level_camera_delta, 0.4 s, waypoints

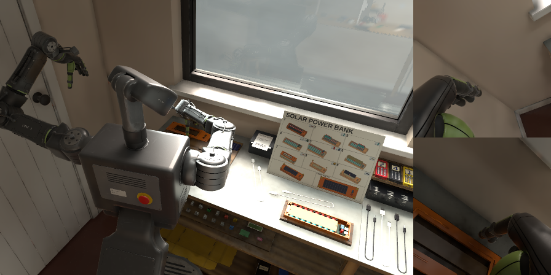R -53 958 1292, 1 100 1, 44 -2 90, 87, tips 15 -5 125, 23 97 127, 6 99 125, -10 40 66, -21 40 59. L -530 612 1159, 0 100 0, -24 0 -97, 96, tips 15 12 123, 21 -106 124, 4 -106 125, -13 -107 122, -28 -104 102. Base. Camera 1006, 2 62 79, 100 -3 0

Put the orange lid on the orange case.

R484525515t500500500i500504498m500500500r500500500l500500500 L500500500500500500500
